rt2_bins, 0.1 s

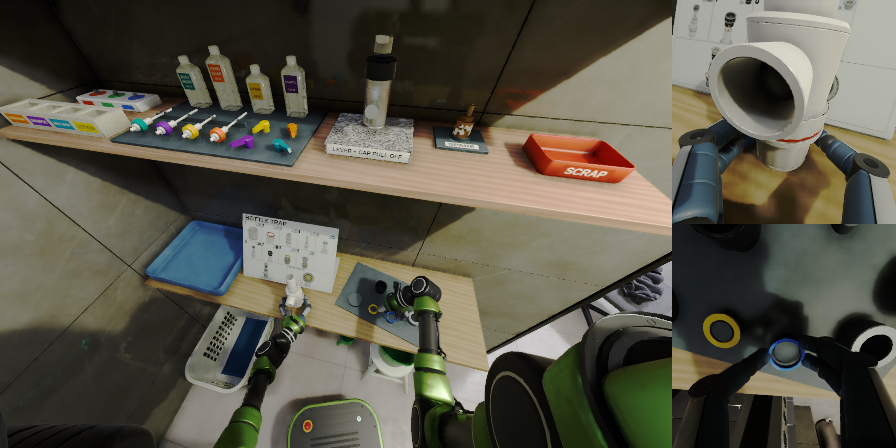R 426 -261 35, 0 0 -100, -16 -99 0, 31, tips 0 -23 144, 12 24 146, -12 26 146. L 539 116 27, 97 -4 -22, -4 -100 0, 50, tips 0 34 145, 12 -33 146, -12 -34 146. Base. Camera 111 -9 934, 68 -7 -73, -11 -99 0

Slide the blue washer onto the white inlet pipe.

0 130 131 144 128 128 130 223 128 128 128 128 128 128 128 128 128 128 128 128 128 128 128 184 128 128 128 128 128 128 128 128 128 128 128 128
